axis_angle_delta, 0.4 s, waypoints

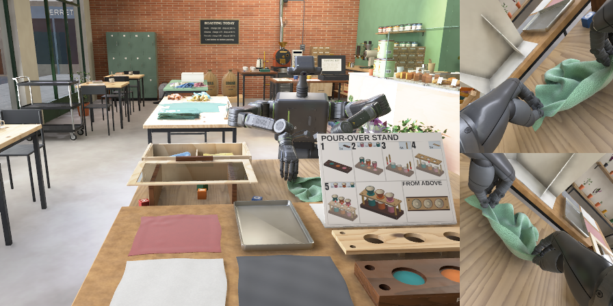R 678 -34 854, 4 2 -100, 97 25 4, 0, tips 13 51 123, 21 61 125, 2 57 125, -13 53 122, -27 55 110. L 699 144 855, 4 0 -100, -100 6 -4, 0, tips 15 -35 124, 21 -49 125, 5 -49 126, -13 -47 121, -28 -49 110. Base. Camera 2303 -33 1391, -95 -16 -26, -16 99 0

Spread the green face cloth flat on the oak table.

right position: 0.3 0.3 4.2; rotation: 0.16 -0.88 0.44 1.0; thumb: 0.8 3.6 -2.3; index: 0.0 -2.2 -1.0; middle: 0.3 -1.3 -0.6; little: 0.0 0.0 0.0
left position: 0.0 0.3 4.1; rotation: -0.11 -0.99 0.04 1.3; thumb: 0.6 -4.3 -2.4; index: -0.3 2.5 -1.3; middle: 0.0 1.5 -0.8; ring: 0.0 0.0 0.0; little: 0.0 0.0 0.0
base: 0.0 0.0 0.0
